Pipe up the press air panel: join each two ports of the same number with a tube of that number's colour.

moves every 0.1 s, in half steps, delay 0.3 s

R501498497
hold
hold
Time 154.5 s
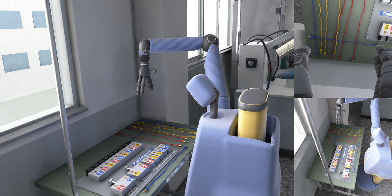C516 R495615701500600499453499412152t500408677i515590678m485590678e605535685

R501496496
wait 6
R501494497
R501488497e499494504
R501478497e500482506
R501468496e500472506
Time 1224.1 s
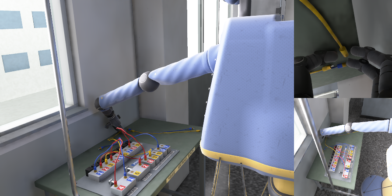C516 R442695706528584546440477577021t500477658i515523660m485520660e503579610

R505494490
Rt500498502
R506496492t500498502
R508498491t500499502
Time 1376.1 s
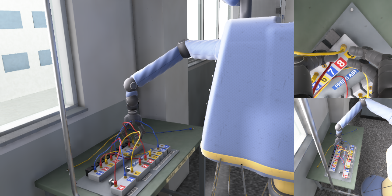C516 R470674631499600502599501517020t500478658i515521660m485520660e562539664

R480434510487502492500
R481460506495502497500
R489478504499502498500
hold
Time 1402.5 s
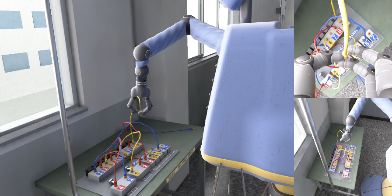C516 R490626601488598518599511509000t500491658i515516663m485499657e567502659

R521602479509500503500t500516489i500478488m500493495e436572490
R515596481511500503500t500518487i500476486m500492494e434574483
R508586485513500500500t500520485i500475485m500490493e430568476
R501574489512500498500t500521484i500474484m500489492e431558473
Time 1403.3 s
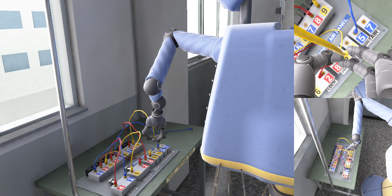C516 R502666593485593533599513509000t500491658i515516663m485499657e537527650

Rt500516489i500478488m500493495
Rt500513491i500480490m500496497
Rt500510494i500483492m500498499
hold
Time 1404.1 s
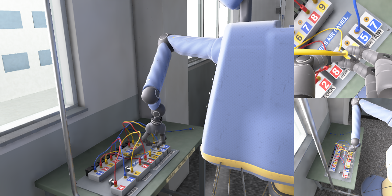C516 R502671592486592536599511510000t500490659i515516664m485500657e533529648

R500506515
R501514531499500498500
R502522533
R501526525499500498500
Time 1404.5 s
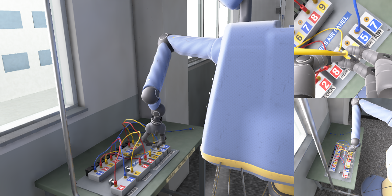C516 R502671593486592536599511510000t500490659i515516664m485500657e535530649

R500530513
R496528501e508520506
R497514497e505510503
Rt500512493i500483491m500497498e510504505
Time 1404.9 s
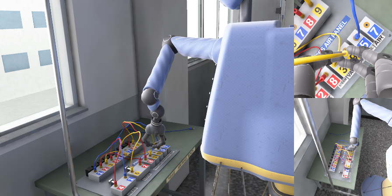C516 R502677600487593535599510510000t500490659i515516664m485500657e540534653

Rt500511493
Rm500498498
hold
hold
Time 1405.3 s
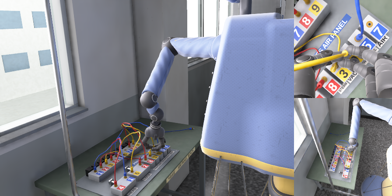C516 R501679600488593535599509510000t500491659i515516664m485500657e540535653

hold
R501494497
hold
hold
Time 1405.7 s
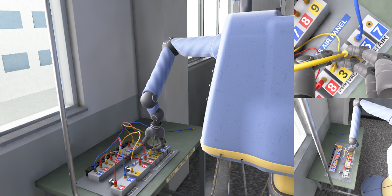C516 R501680600487593535599510510000t500491659i515516664m485500657e540535653

hold
R501500496
R500502494
R501502496
R499500498
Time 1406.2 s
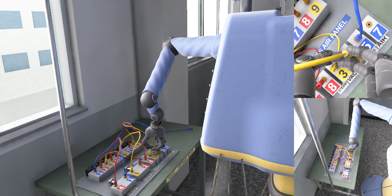C516 R501679600487593535599510510000t500491659i515516664m485500657e540535653

R499502498
R501502497
R501502497
R501502497
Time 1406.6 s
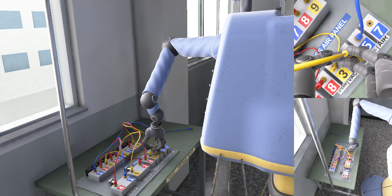C516 R501680600487593535599510510000t500491659i515516664m485500657e540536653

hold
Rt500512492i500482490m500496497
Rt500515490i500480489m500494496
Rt500516489i500478488m500492495
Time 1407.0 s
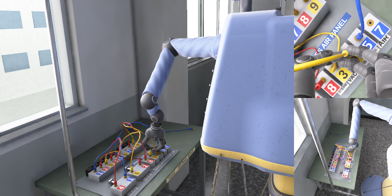C516 R501681600487593535599510510000t500491659i515516664m485500657e540537653

Rt500519486i500476486m500490493
Rt500521484i500474484m500489492
R501502497
hold
R499502498
hold
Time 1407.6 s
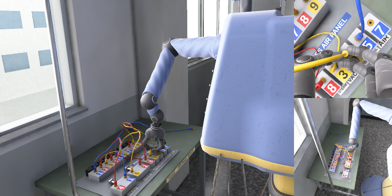C516 R501682600487593535599510510000t500491658i515516663m485499657e540537653

R501504497
hold
R501506497
hold
hold
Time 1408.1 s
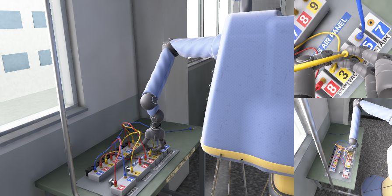C516 R501682600487593535599510510000t500491658i515516663m485499656e540537653

R504504499
R506506498t500522484i500473484m500489492
Rt500522483
R505508496
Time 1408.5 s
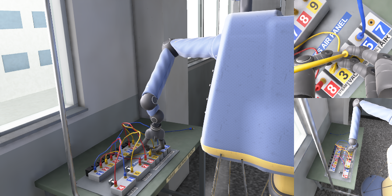C516 R501682600487593535599510510000t500491658i515516662m485499656e540537653

hold
R506510498
hold
hold
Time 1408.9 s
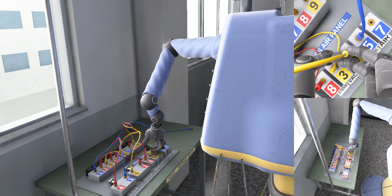C516 R501682599487593535599510510000t500491658i515516662m485498656e540537653

R508508498t500523482i500472483m500488491
R508510498
R508512498
hold
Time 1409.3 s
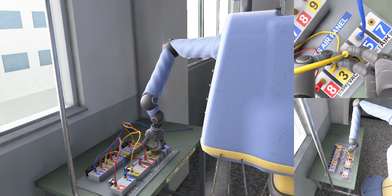C516 R501682600487593535599510510000t500491658i515516662m485498656e540538653

R508512498
R508512498
hold
hold
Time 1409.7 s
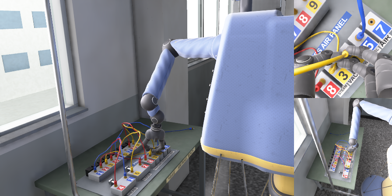C516 R501683600487593535599510510000t500491658i515516662m485498656e540538653

hold
R508508498
R505506496
R503504497
R501502497
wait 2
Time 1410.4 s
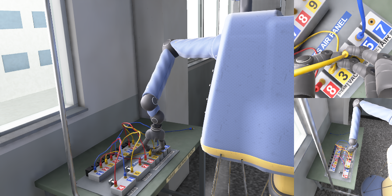C516 R501683600487593535599510510000t500491658i515516662m485498656e540538653

R501500497t500522484i500474485m500491493
Rt500510492i500485491m500502498
R501500497t500495499i500498497m500515503
Rt500490501i500502498m500520504
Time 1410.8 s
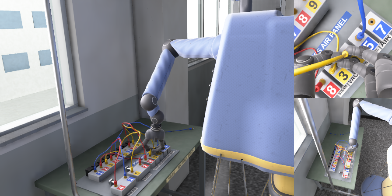C516 R501683600487593535599510510000t500491658i515516662m485498656e540538653

R501498497498500501500t500489502i500502498
R501494496496500499500t500490502i500503499
R501486496486502496500i500501500e561504534
R501478497477502494500t500495501e605512553
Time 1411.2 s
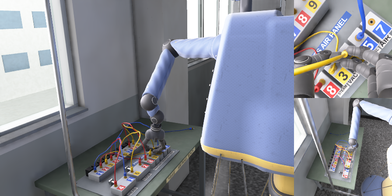C516 R501683600487593535599510510007t500485657i515517660m485512659e541538653

R506474500474500496500t500497501e613504553
R506476498474500498500t500499501
R501484496483500499500t500501501
Rt500503500
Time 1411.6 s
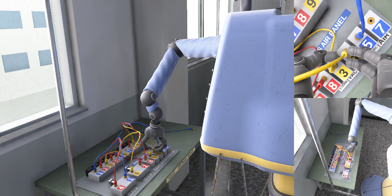C516 R502680600491597523599508508018t500477659i515518660m485518660e557538661

Rt500504499
hold
hold
hold
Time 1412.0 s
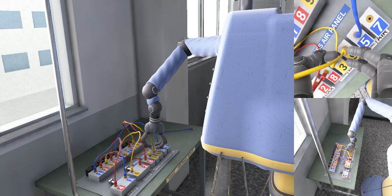C516 R502678599491599513599508507017t500478659i515518660m485518660e564537664

R504498499
R503500497
hold
hold
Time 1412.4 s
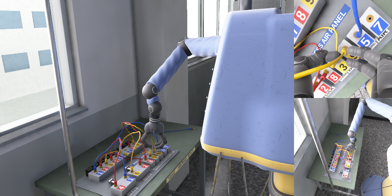C516 R502678599491599513599508507015t500480659i515518660m485518660e565537664

hold
hold
R497494497497500499500t500504500i500495500m500495500
R494492494497500497500
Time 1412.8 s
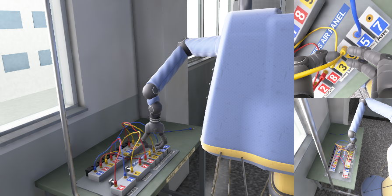C516 R502678599491599513599508507015t500480659i515518660m485518660e564538664

Rt500504500i500495500m500495500
R499496496t500504500i500495500m500495500
R499498498i500495500m500495500
R502500499t500504500i500495500m500495500
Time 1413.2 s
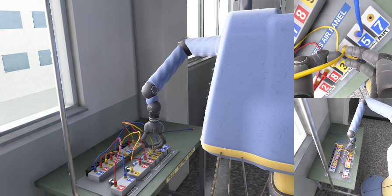C516 R501677599493599512600506507007t500484659i515514660m485514660e564537664

R504504501t500504500i500495500m500495500
R504508501t500504500i500495500m500495500
R504514501t500504500i500495500m500495500
R504520501t500500499i500499500m500499500
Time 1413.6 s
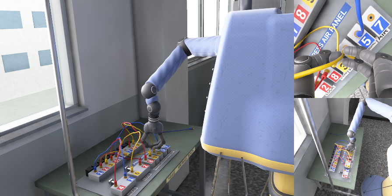C516 R502678599493599512600506507000t500488659i515508660m485508660e564538664

R504526501t500503498i500497499m500497498
R506530500t500506498i500496498m500495496
R504528499t500506499i500495499m500494496
R503524497
